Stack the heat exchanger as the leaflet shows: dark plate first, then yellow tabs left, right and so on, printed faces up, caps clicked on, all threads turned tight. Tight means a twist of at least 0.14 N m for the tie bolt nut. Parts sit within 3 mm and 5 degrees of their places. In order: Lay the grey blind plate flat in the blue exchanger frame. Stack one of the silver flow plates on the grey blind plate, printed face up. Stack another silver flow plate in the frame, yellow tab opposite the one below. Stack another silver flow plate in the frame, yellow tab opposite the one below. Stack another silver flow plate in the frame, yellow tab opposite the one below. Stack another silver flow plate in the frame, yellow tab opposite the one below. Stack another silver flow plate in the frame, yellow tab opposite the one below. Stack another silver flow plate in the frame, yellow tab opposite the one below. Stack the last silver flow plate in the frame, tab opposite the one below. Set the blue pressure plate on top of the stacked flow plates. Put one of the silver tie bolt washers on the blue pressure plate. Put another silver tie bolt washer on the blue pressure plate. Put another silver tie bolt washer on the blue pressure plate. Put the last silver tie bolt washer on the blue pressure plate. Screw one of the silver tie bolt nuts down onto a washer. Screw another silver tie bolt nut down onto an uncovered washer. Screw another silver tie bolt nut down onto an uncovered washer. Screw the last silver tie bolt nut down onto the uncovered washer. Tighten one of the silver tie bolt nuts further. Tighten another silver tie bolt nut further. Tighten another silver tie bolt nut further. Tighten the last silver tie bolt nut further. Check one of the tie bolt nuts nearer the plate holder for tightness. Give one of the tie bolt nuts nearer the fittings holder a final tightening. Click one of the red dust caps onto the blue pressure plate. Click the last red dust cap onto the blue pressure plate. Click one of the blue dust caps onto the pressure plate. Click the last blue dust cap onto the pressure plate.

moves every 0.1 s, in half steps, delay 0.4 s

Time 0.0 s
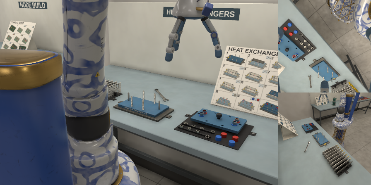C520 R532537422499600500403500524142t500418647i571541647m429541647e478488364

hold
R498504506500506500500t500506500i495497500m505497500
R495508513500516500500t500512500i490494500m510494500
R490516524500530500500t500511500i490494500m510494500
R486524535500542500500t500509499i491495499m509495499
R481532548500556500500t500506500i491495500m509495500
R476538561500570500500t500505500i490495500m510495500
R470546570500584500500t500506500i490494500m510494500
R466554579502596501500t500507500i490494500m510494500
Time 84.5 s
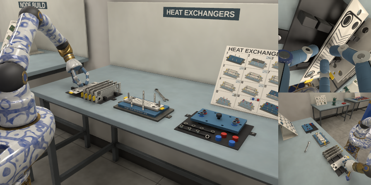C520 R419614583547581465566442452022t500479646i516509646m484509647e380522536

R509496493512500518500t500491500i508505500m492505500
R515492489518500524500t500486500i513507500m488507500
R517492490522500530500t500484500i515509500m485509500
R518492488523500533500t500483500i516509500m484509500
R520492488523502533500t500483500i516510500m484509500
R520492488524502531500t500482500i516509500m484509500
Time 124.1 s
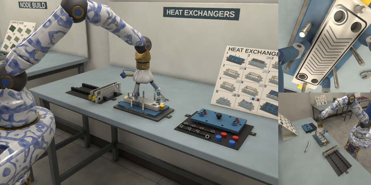C520 R502612519500600500559500580100t500464647i558537647m442538646e443511480

R500482500t500507500i490493500m511492501
R500466500t500509499i490494500m510493500
R500450500t500501499i491495499m508495499
R500440500t500495499i491494499m509495499
R491456507500508500500t500495500i490494500m510494500
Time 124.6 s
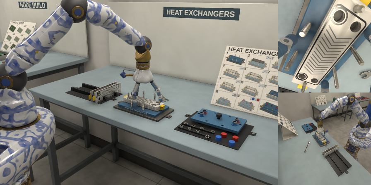C520 R502611519500600500559500580123t500444648i566538647m434539647e443511480

R481480514499518502500t500499500i489494500m510494500
R468492526499530502500t500504500i489494500m511494500
R456490536500540500500t500506500i490494500m510494500
R440490547500554500500t500506500i490494500m510494500
R430494556499564502500t500506500i490494500m510494500
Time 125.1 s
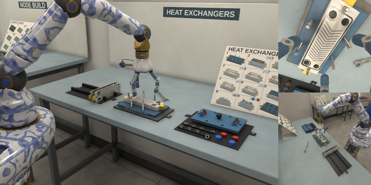C520 R500600520500600500563500578097t500446647i550529646m450529647e438507479

R418498566499576502500t500510500i490494500m510494500e460482531
R408500573499586502500t500512500i490494500m510494500
R406500575499588502500t500512500i490494500m511494500
R407500573499586502500t500512500i490494500m511494500
R416500566500578500500t500512500i490494500m511494500
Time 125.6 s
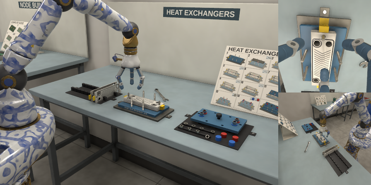C520 R486598532500600500591500541068t500455647i535520647m465520647e430502485

R428500557500568500500t500512500i490494500m511494500
R441500545501556503500t500512500i495497500m505497500
R454504535501544503500t500505500i495497500m504497500
R471518523500528500500i498499499m502499499
R485532511500514500500t500503498i494496497m507496497
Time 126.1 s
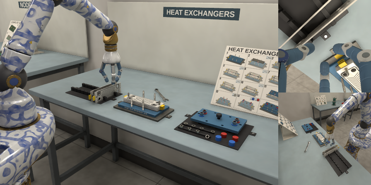C520 R462598551500600499594499466032t500474647i520512647m480512647e418498495

R496526505t500502500i499499500m501499500
R500510500t500503499i498499499m502499499
Rt500505499i495497498m505497498
Rt500500501i501501501m498501501
R500502500t500499501
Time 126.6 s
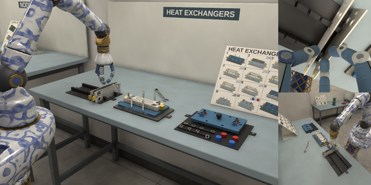C520 R453603558500600500580500441015t500483646i513507645m488507645e414499501

R499512497m496502502
R499524497
R501528498
R500528500
R498518499
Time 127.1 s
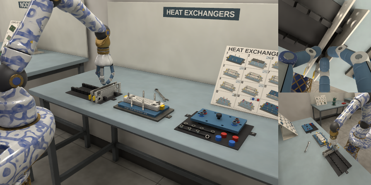C520 R454604558500600500581500441014t500485647i513507646m487507646e414499502

hold
hold
Rt500502500i498499500m502499500
Rt500505500i496497500m505498500
Rt500505500
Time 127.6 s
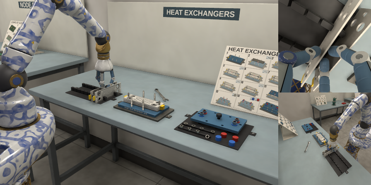C520 R453610558500600500581500441016t500484647i514508647m486508647e416501504

Rt500505500i495497500m505497500
Rt500501500i495497500m505497500
Ri499500500m505497500
Rt500504498i496497497m504497497
Rt500514493i486492491m513492491
Rt500521488i477486482m522486481
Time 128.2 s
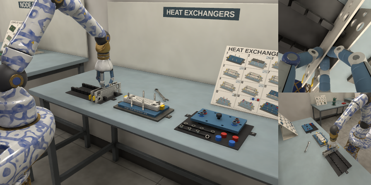C520 R453610558500600500581500441007t500489647i510506647m491506647e416501504

Rt500523486i474485479m525484478
R500498500i476485480
R500488500i476485480m524485480
R500474500
R501462498e496488483
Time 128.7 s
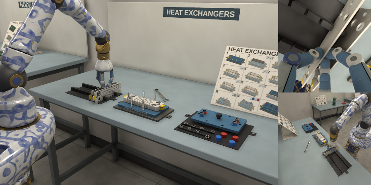C520 R453610558500600500581500441000t500490646i506504646m495504646e416501504

R500456500m524485479
R496468505496500494500
R485490511490500487500
R476506516483500478500
R473510519481500473500
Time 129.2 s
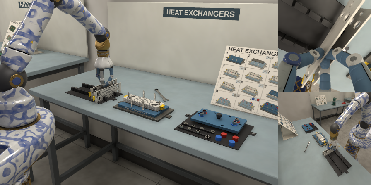C520 R453605558500600500581500441000t500491646i505504645m495504646e415499502

R470510521479498472500
R468510520477498471500
R470508521478500470500
R470508521479500470500
R471508519481500473500
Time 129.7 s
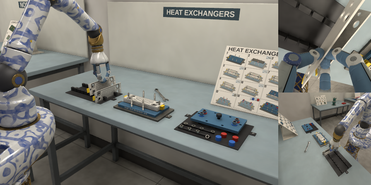C520 R450602561514599490579483442000t500491646i505504645m495504645e408499506

R474510518482500474500
R482512512488500482500
R491516507493500491500
R497510501
hold
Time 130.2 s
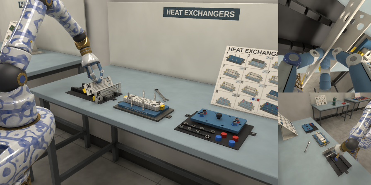C520 R443604565538588471571452448000t500491646i505504645m495504645e398505519

hold
hold
Rt500518490i480488485m520487485
Rt500507497i492495495m508495495
Rt500499500i501500500m499500500
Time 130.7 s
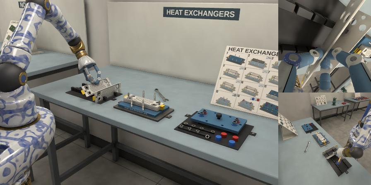C520 R440606567546582466566443451000t500491646i505504645m495504645e394509524

Rm499501500
Rt500499499i501501499m499501499
R500500500t500499499i502501499m499501499
Rt500496499i504502500m495502500
Rt500492500i507503501m492504501
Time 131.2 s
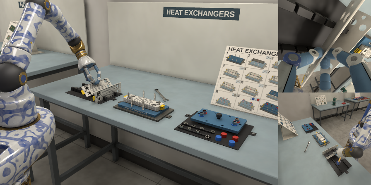C520 R440606567546582466566443451003t500489647i507505646m494505646e394509524

Rt500494500i508503501m492503501
Ri507503501m493503500
R500502500i505502501m496501500
R497510503i504501501
R491520507i502500501e503512510
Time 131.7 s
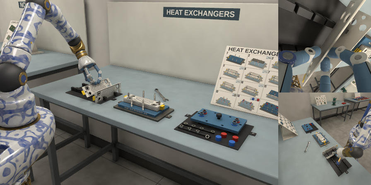C520 R441607567546582466566443451015t500482646i512508646m488508646e394509524

R486524509i500499500e501514513
R486524509m501500500e499514514
R485524511i498499499e496516516
R485522511e495514513
Ri499500500e497508507
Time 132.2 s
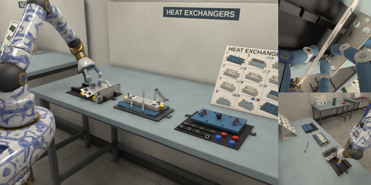C520 R439609568546582466566443452024t500481646i518511647m483510646e394511526

R497504501
hold
hold
R503496497506500507500t500497500i502501500m497501500
R509494493513500516500t500492500i507504500m492504500
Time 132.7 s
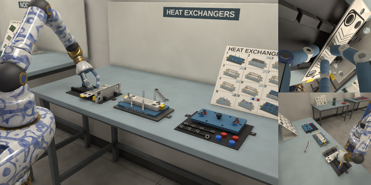C520 R436614571546582466566443452023t500481646i517510646m484510646e394514529

R514494491518500524500t500487500i512507500m488507500
R517494490522500530500t500484500i515509500m485508500
R520494488523500533500t500482500i516509500m484509500
R518492488523500533500t500482500i516509500m484509500
R518494488523502533500t500482500i517509500m484510500
